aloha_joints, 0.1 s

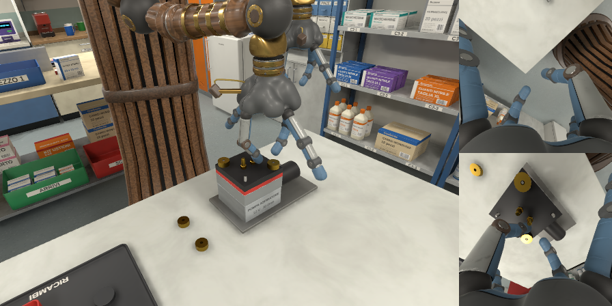R joints -75 37 46 68 -26 -95 -81, 529 276 141, 1 0 -100, -40 92 0, 31, tips 0 -25 179, 146 0 157, 0 25 179, -146 0 157. L joints -43 -56 52 137 41 -94 124, 255 462 200, 0 0 -100, 40 -92 0, 39, tips 0 30 179, 144 0 160, 0 -29 179, -146 0 158. Torso joints 601. Camera 1040 97 472, -84 15 -52, 21 98 -5
[-0.754, -0.972, 0.912, 2.398, 0.709, -1.642, 2.170, 0.20, 0.000, 0.030, 0.179, 0.144, 0.000, 0.160, 0.000, -0.029, 0.179, -0.146, 0.000, 0.158, -1.305, 0.654, 0.809, 1.193, -0.460, -1.659, -1.421, 0.16, 0.000, -0.025, 0.179, 0.146, 0.000, 0.157, 0.000, 0.025, 0.179, -0.146, 0.000, 0.157, 0.601]

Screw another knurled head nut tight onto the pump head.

[-0.760, -0.969, 0.916, 2.391, 0.711, -1.643, 2.169, 0.20, 0.000, 0.029, 0.179, 0.146, 0.000, 0.158, 0.000, -0.029, 0.179, -0.146, 0.000, 0.158, -1.248, 0.684, 0.795, 1.128, -0.467, -1.637, -1.436, 0.15, 0.000, -0.025, 0.179, 0.147, 0.000, 0.157, 0.000, 0.025, 0.179, -0.147, 0.000, 0.158, 0.601]
